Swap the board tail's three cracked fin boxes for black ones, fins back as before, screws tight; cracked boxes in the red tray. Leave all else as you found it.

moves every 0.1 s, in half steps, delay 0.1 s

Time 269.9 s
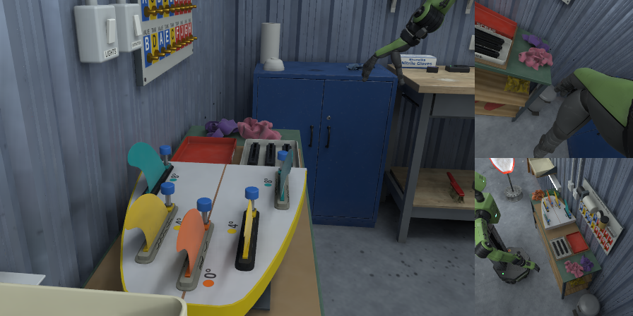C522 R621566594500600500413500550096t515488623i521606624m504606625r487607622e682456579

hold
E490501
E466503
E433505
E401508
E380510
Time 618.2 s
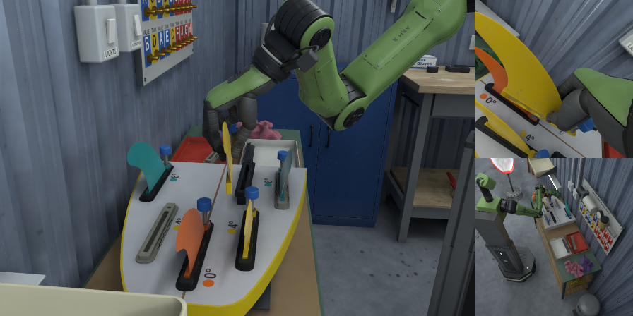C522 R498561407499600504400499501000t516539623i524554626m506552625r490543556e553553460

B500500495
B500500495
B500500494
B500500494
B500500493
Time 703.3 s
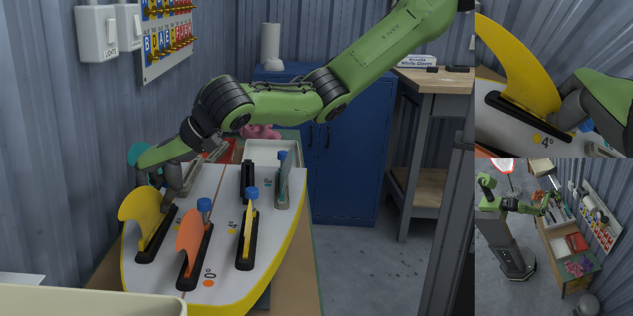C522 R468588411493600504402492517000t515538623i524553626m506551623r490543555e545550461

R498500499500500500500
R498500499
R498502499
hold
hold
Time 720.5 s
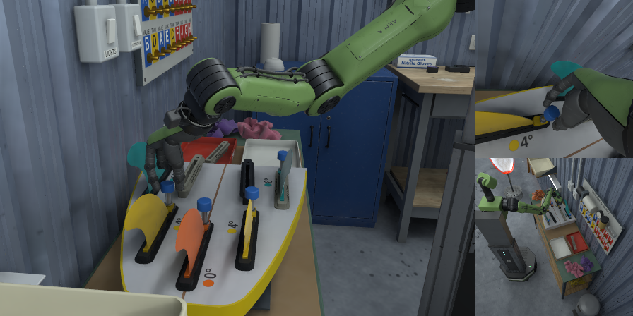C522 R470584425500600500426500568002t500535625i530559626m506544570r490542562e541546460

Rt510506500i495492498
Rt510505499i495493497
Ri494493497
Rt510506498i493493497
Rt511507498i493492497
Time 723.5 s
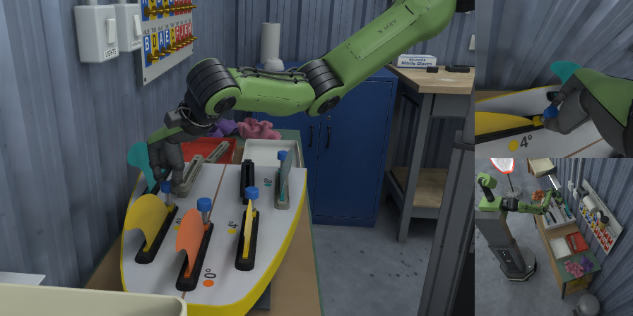C522 R470584425500600500426500568011t516529625i515565626m506544570r490542562e541546461

Rt501495500i499504500
Rt497497499i503503499
Rt490500499i509500499
Rt485505500i514496500
Rt485508500i513493500
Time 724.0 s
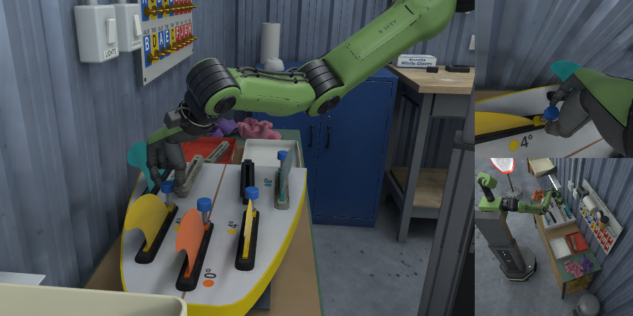C522 R470584425500600500426500568016t509525624i521568625m506544570r490542562e541546460

Rt493509500i507492500
Rt502510500i499491499
Rt508511499i494489498
Rt509510499i494489497
Rt509506499i495492497
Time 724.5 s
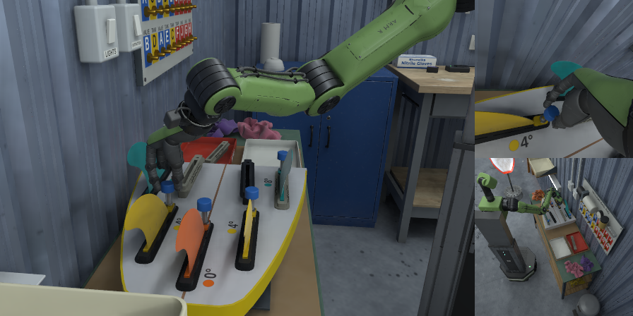C522 R470584425500600500426500568000t501536625i529558626m506544570r490542562e541546460

Rt510505499i495493497
Rt511505499i494493497
Rt511506498i493493497
Rt511507498i493492497
Rt511509497i493491496
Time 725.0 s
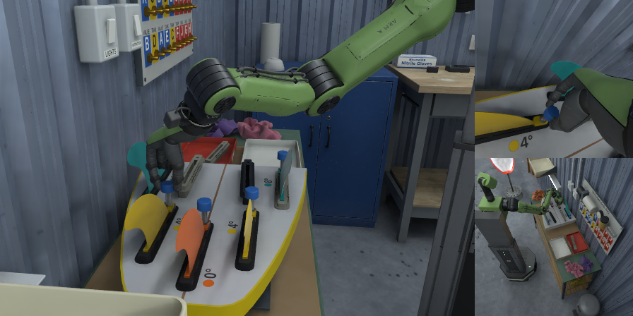C522 R470584425500600500426500568006t506532625i524562626m506544570r490542562e541546460

Rt511510497i495490497
Ri497489497
Rt507512496
Rt503498500i499502500
Rt502495500i499505500
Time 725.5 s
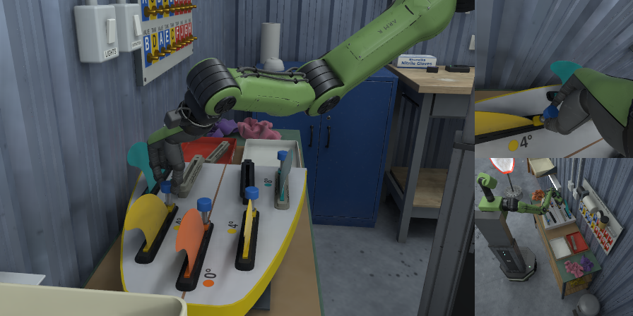C522 R470584425500600500426500568011t515528625i515565626m506544570r490542562e541546461

Rt499496500i500504500
Rt493498500i506502500
Rt486503500i512497500
Rt484507500i514493500
Rt490508499i510492499
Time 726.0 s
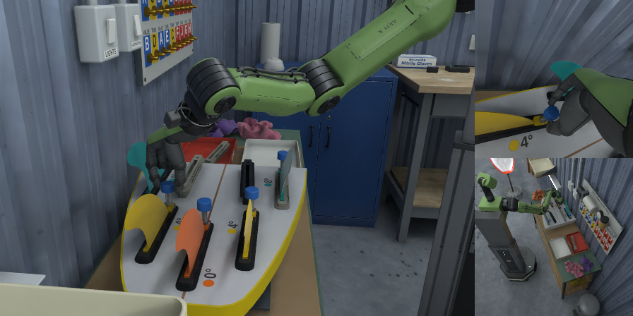C522 R470584425500600500426500568014t505526625i525567626m506544570r490542562e541546460

Rt498509499i502492498
Rt506511499i496490498
Rt509511499i493489497
Rt510506500i495492498
Ri495493498
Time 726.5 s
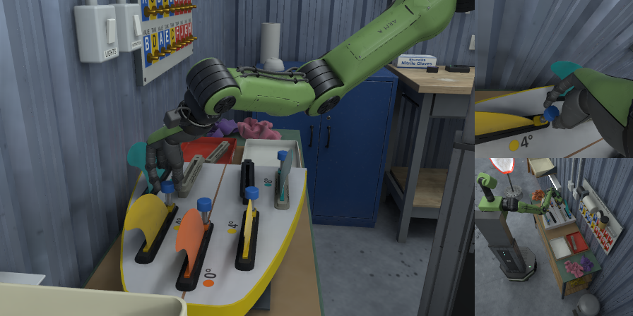C522 R470584425500600500426500568000t501536624i528559626m506544570r490542562e541546460

Rt510505499i495493497
Rt511506498i494492497
Rt511507498i493492497
Rt512508497i493491496
Rt512510497i494491497
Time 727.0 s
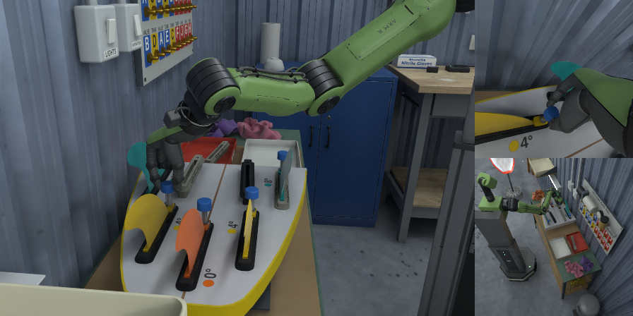C522 R470584425500600500426500568007t507531625i522563626m506544570r490542562e541546460

Rt510511497i496489497
Rt508512497i498489497
Rt503499500i498501500
Rt502496500i499504500
Rt500495499
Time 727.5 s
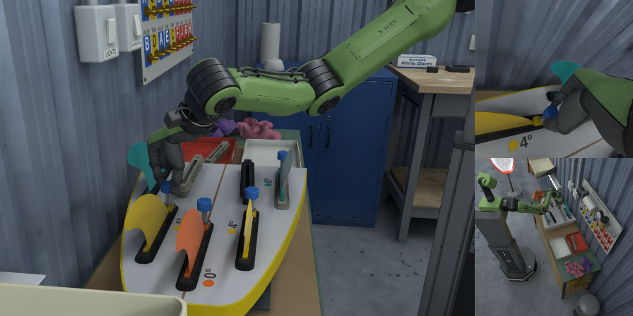C522 R470584425500600500426500568012t516528625i515566626m506544570r490542562e541546461

Rt495497499i503503499
Rt488501500i510499500
Rt484506500i514495500
Rt487508500i513493500
Rt495508499i505492499
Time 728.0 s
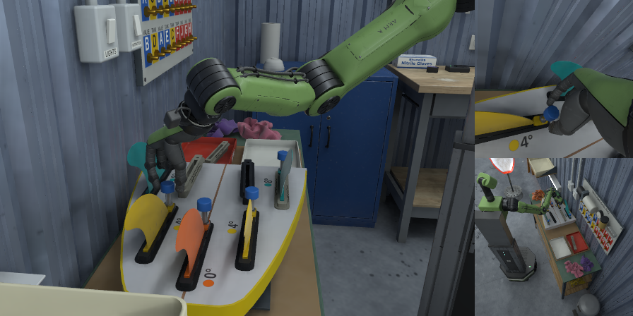C522 R470584425500600500426500568012t502528625i528565626m506544570r490542562e541546460

Rt504510499i498490498
Rt509511499i494489497
Rt510507500
Ri495493498
Rt510506500i495493498
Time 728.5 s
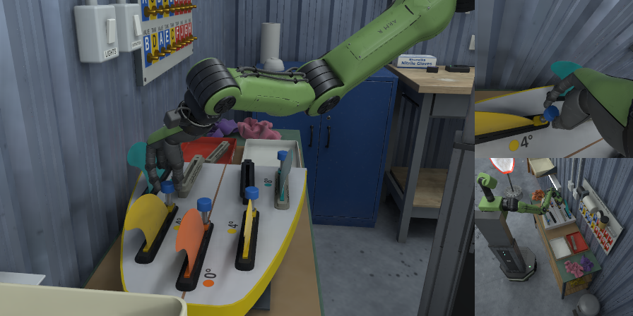C522 R470584425500600500426500568001t502535624i529559625m506544570r490542562e541546460

Rt510506498i494493497
Rt511506498i493492497
Rt512507497i493492496
Rt512509497i494491496
Rt511510497i495490497
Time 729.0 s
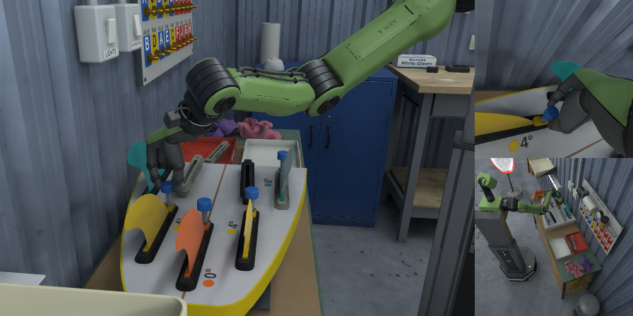C522 R470584425500600500426500568009t510530625i520564626m506544570r490542562e541546460

hold
Rt504500500i497500500
Rt502497500i498503500
Rt502495500i499504500
Rt498496500i501503500
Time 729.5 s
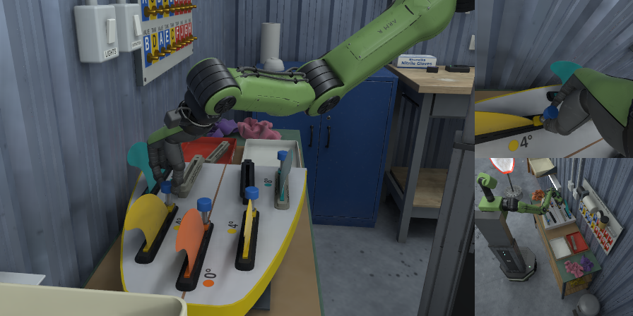C522 R470584425500600500426500568013t516527625i515567626m506544570r490542562e541546461

Rt492499500i508501500
Rt485504500i513496500
Rt485508500i514493500
Rt491509499i508492499
Rt500510499i500491498
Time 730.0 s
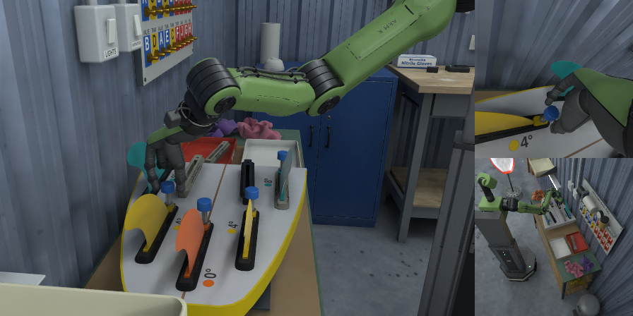C522 R470584425500600500426500568009t500529625i530564626m506544570r490542562e541546460

Rt507511499i495489498
Rt509510499i494489497
Rt510506500i495492498
Ri495493497
Rt510505499i494493497
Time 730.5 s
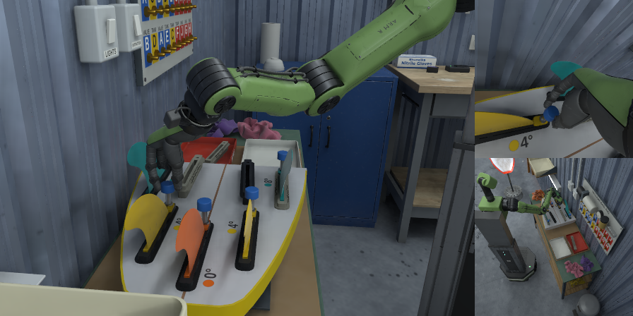C522 R470584425500600500426500568001t502535625i528559626m506544570r490542562e541546460

Rt511506498i493493497
Rt512507498i493492497
Rt512508497i494491496
Rt512510497i495490497
Ri496489497
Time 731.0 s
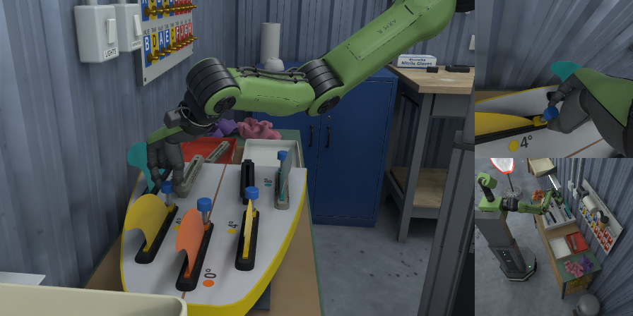C522 R470584425500600500426500568009t512530625i519564626m506544570r490542562e541546461

Rt508512496
Rt503498500i498501500
Rt501495500i499504500
Rt500495500i500504500
Rt494498499i505502499
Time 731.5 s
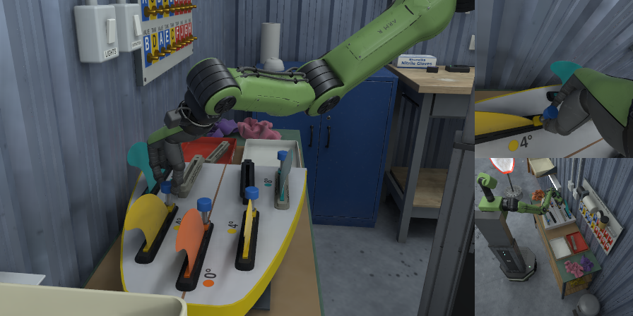C522 R470584425500600500426500568014t516526625i515567626m506544570r490542562e541546461

Rt487502500i511499500
Rt484506500i515495500
Rt488508500i511492500
Rt497509499i504491499
Rt505511499i497490498
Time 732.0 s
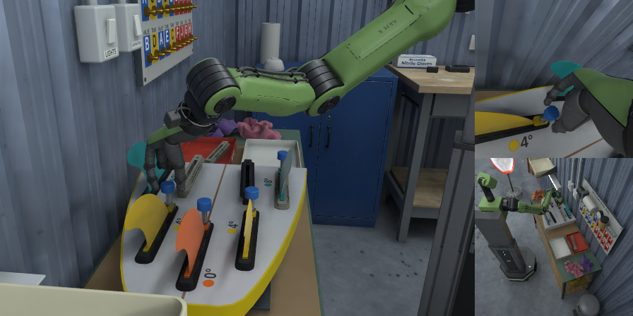C522 R470584425500600500426500568007t499531625i531562626m506544570r490542562e541546460

Rt509511499i494489497
Rt509506500i494492498
Rt509506500
Rt510505499i495493497
Rt510506498i494493496
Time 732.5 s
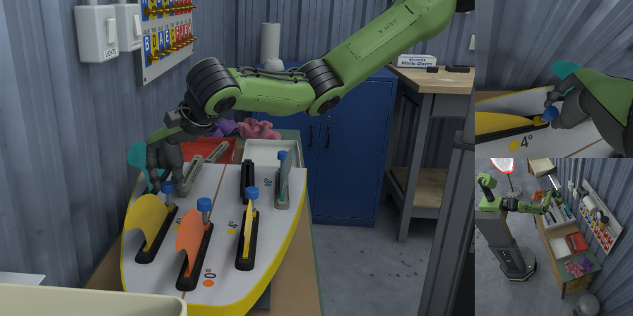C522 R470584425500600500426500568002t503535625i528559626m506544570r490542562e541546460

Rt511507498i493492497
Rt512508498i493492497
Rt512509497i494491497
Ri495490497
Rt508511497
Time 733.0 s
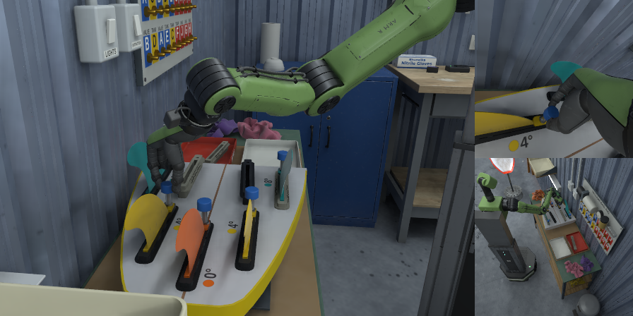C522 R470584425500600500426500568009t512530625i519564626m506544570r490542562e541546460

Rt503499500i497501500
Rt502497500i498503500
Rt501495500i499504500
Rt498497499i503503499
Rt490500499i509500499
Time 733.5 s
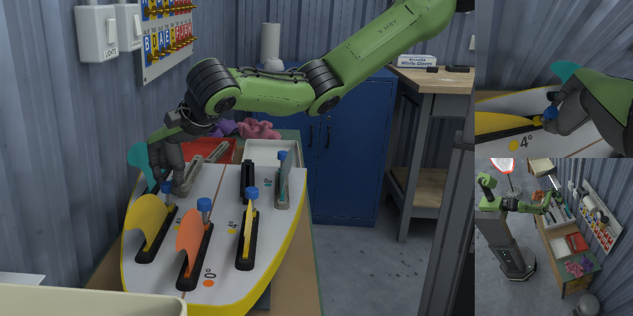C522 R470584425500600500426500568016t516525625i515568626m506544570r490542562e541546461

Rt485505500i514496500
Rt485508500i513493500
Rt493508500i507492500
Rt502510500i499491499
Rt508511499i494489498
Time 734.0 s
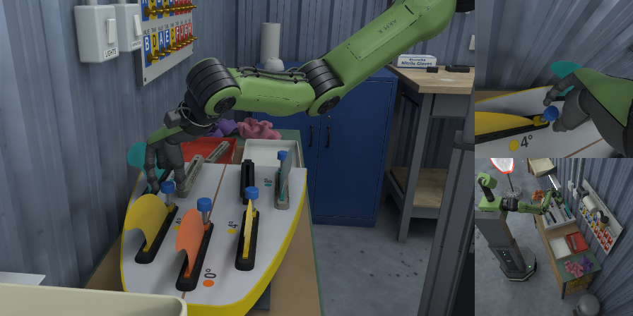C522 R470584425500600500426500568005t499533625i531561626m506544570r490542562e541546460

Rt509510499i494489497
Rt509506499i495492497
Rt510505499i495493497
Rt511505499i494493497
Rt511506498i493493497
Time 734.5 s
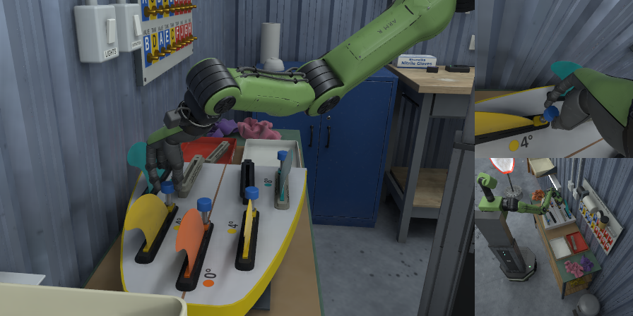C522 R470584425500600500426500568003t503534624i527560626m506544570r490542562e541546460

Rt511508498i493492497
Rt511509497i493491496
Rt511510497
Ri497489497
Rt507512496
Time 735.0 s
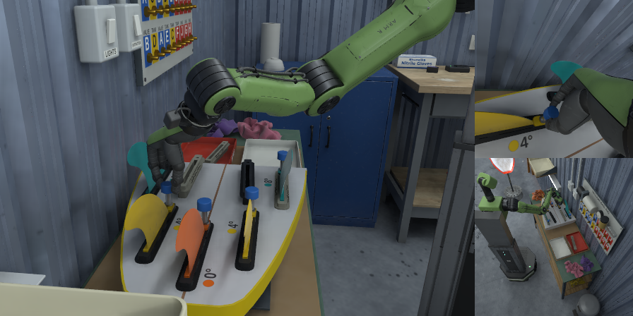C522 R470584425500600500426500568010t513529625i517564626m506544570r490542562e541546461

Rt502498499i498502500
Rt502495500i499505500
Rt499495500i500504500
Rt493498500i506502500
Rt486503500i512497500
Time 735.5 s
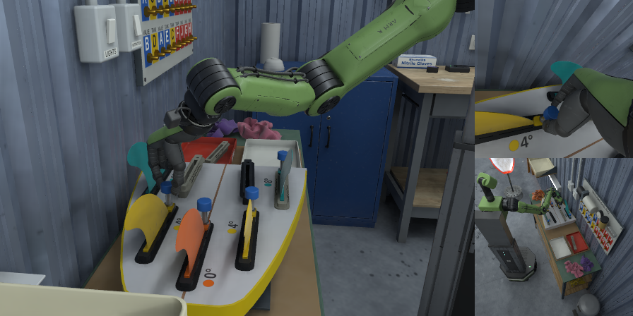C522 R470584425500600500426500568017t515525624i515569626m506544570r490542562e541546460

Rt484507500i515493500
Rt489508500i510492500
Rt498509500i502492499
Rt506511499i495490497
Rt510511499i494489497
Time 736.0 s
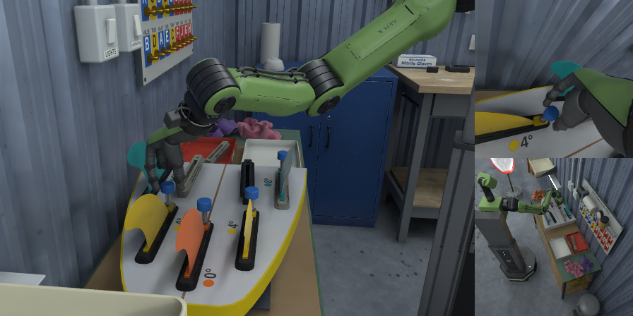C522 R470584425500600500426500568002t499534625i530559626m506544570r490542562e541546460

Rt510506500i495492498
hold
Rt510505499i494493497
Rt511506498i494492497
Rt511507497i493492496
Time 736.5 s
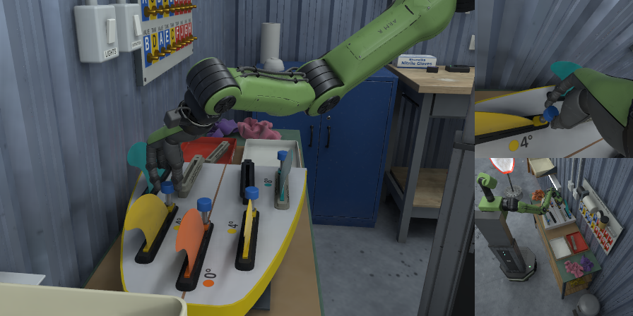C522 R470584425500600500426500568004t504534625i526561626m506544570r490542562e541546460

Rt512508497i494491496
Rt511509497i494491497
Rt510511497i495490497
Rt509512497
Rt503499500i498501500
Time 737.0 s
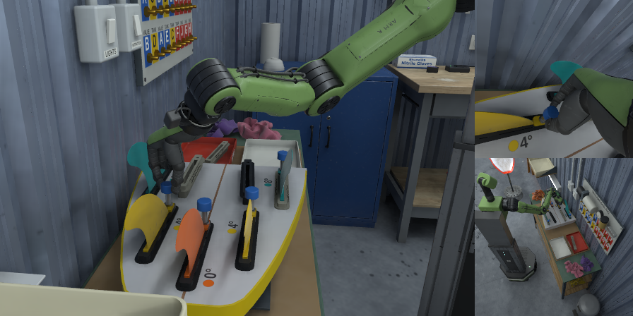C522 R470584425500600500426500568010t515529625i515565626m506544570r490542562e541546461

Rt502496499i500504500
Rt501495500i500504500
Rt496497500i504503500
Rt488501500i510499500
Rt484506500i514495500
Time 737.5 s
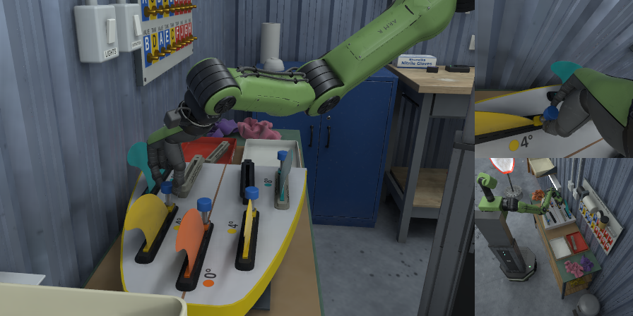C522 R470584425500600500426500568017t511525625i520569626m506544570r490542562e541546460

Rt486508500i512493500
Rt495509499i505492499
Rt504510499i498490498
Rt509511499i494488497
Rt510506500i494491498
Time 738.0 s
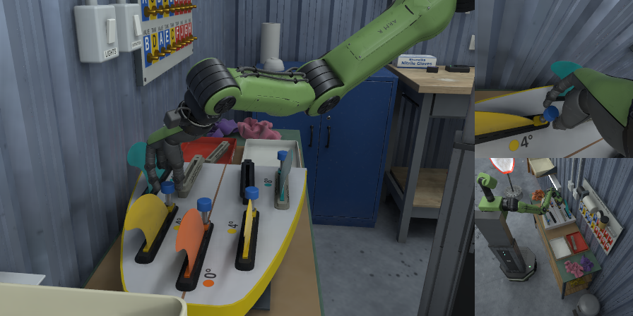C522 R470584425500600500426500568000t501536624i530559625m506544570r490542562e541546460

Ri495493498
Rt510505499i495493497
Ri494493497
Rt510506498i493492497
Rt511507497i493492496
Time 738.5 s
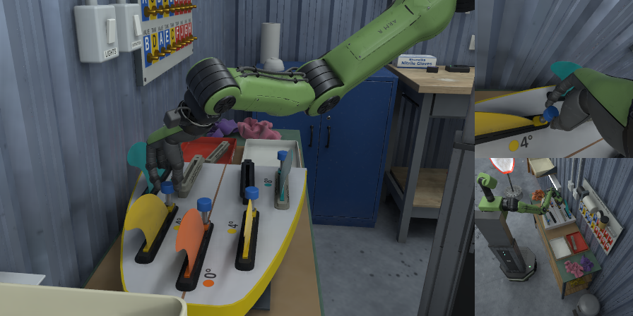C522 R470584425500600500426500568005t505533625i525561626m506544570r490542562e541546460

Rt511509497i494491497
Rt510510497i495490497
Rt509511497
Rt504511497
Rt502506498i500494498
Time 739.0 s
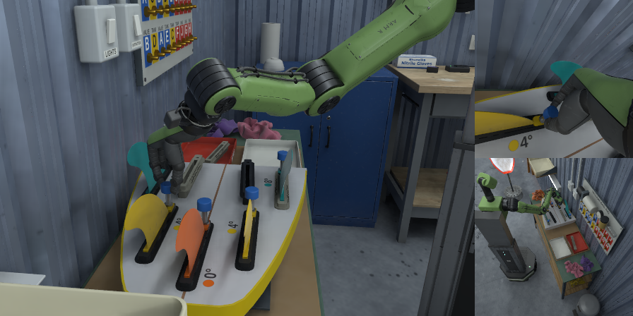C522 R470584425500600500426500568010t515529625i515565626m506544570r490542562e541546461

Rt502498499i500501499
Rt502495500i500505500
Rt501496500
hold
Rt499499500
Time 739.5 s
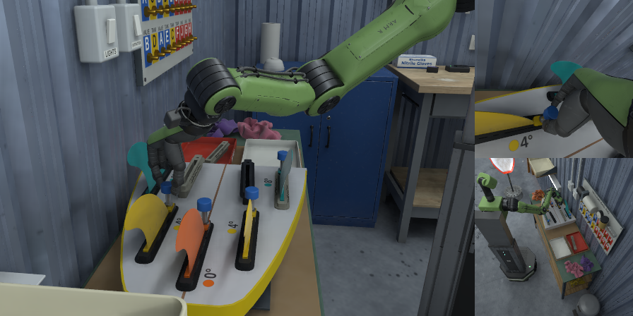C522 R470584425500600500426500568017t517525624i515570626m506544570r490542562e541546460

Rt498499500
Rt499500500
Ri500500499m500500502r500499502
Rm500499504r500499504
Rt500502500i500496500m500500504r500499503
Rt500505500
Ri500495500
Rt499505500i500493500
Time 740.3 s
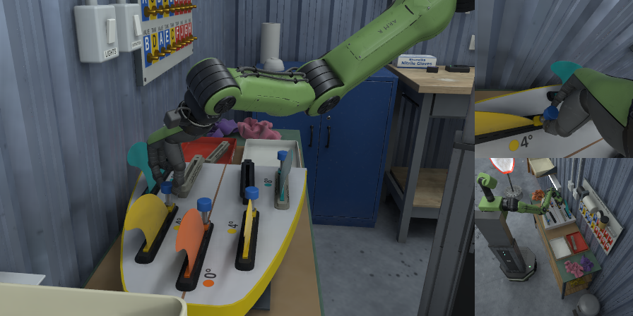C522 R470584425500600500426500568014t515526624i515567626m507543574r490540566e541546460

Rt499500500i500497500
Rt500504499i501494498m500500499r500500499
Rt501509497i502490496m500500497r500500497
Rt501510497i502489497
Rt501511497m500500497r500500497
Ri501489497m500500497r500500497
Rm500500497
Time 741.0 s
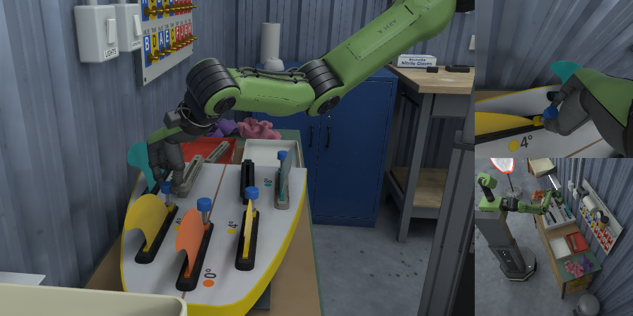C522 R470584425500600500426500568010t515529624i516565626m507544571r490540563e541546460

Rm500500497r500500497
hold
Rm500500497r500501497
hold
Rm500500497r500501498
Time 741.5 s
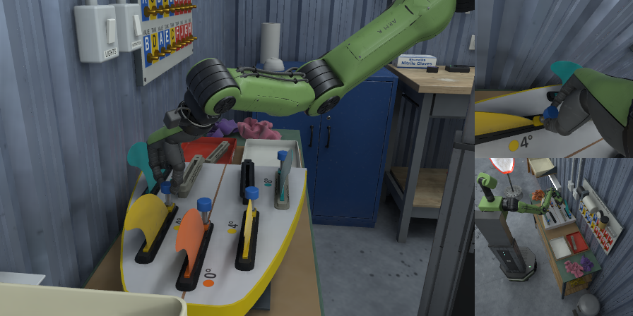C522 R470584425500600500426500568010t515529624i515565625m507544567r490541558e541546460

hold
hold
Rm500501498r500502499
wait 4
Rt500508498i501492498m500500501r500500501
Rt500498500i500502500m500500502r500499502
Rt500495500i501505500m500500503r500499502
Rt495496500i505503500r500499502
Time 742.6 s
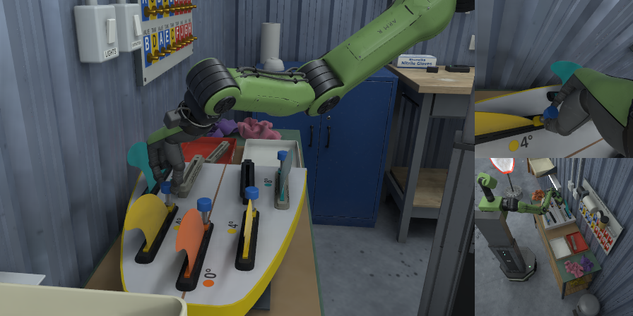C522 R470584425500600500426500568012t515529624i515566626m507545563r490543556e541546460

Rt489500500i511499500m500500502r500500502
Rt485505500i513495500m500499502
Rt488507500i511493500r500500501
Rt496509500i504493500r500500501
Rt504511499i497490498m500500501
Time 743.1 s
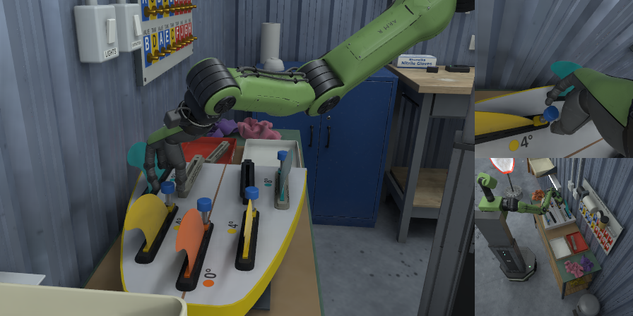C522 R470584425500600500426500568010t500529624i530564626m507544567r490543559e541546460

Rt509512499i494488497r500500501
Rt510507500i495492498m500500501
Ri495493498
Rt510506499i495493497r500500501
Rt510506498i494492497m500500501
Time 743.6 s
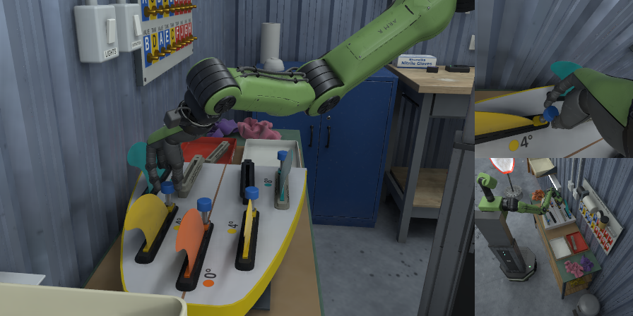C522 R470584425500600500426500568002t503535625i528559626m507544568r490543560e541546460

Rt511507497i494492496
Rt511508497i493492496
Rt511509497i494491496
Rt511510497i495490497
Ri497489497
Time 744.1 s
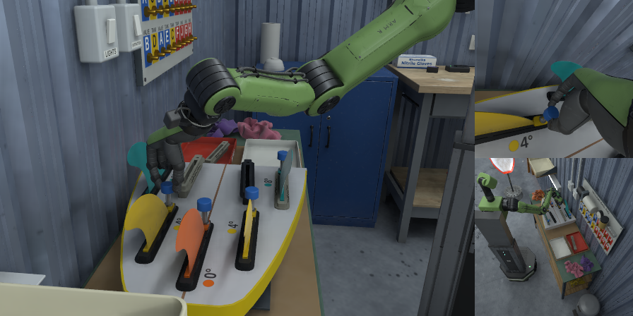C522 R470584425500600500426500568009t509530624i520564626m507544569r490543561e541546460

Rt504499500i497500500
Rt502497500i499503500
Rt501496500i500504500
Rt498497500i503503500
Rt491500500i508500500
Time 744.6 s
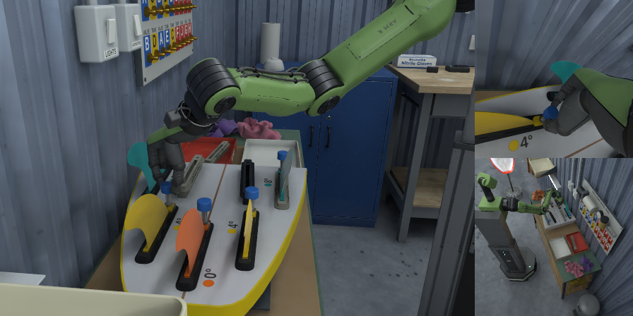C522 R470584425500600500426500568014t516526625i515568626m507544569r490543561e541546460

Rt486504500i513496500
Rt486507500i513493500
Rt493508499i507493499
Rt501509499i499491498
Rt507511499i494489498
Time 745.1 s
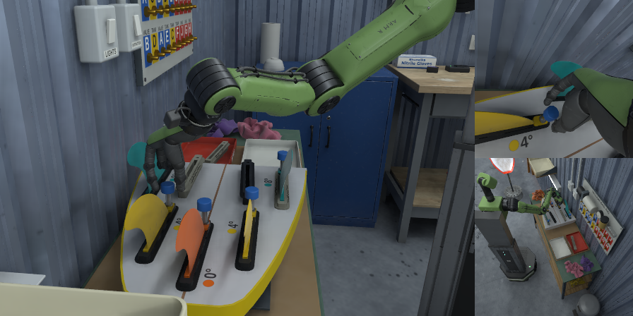C522 R470584425500600500426500568007t499531625i531562626m507544569r490543561e541546460

Rt509510499i494489498
Rt509506500i495492498
Rt510506499i495493497
Rt510506499i494493497
Rt511507498i494492496
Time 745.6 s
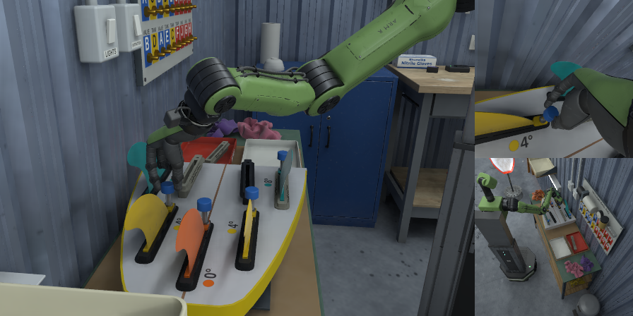C522 R470584425500600500426500568003t503534625i527560626m507544569r490543561e541546460

Rt511508497i494492496
Rt511509497i494491496
Rt511510497i495490497
Ri496489497
Rt507512497i498489497
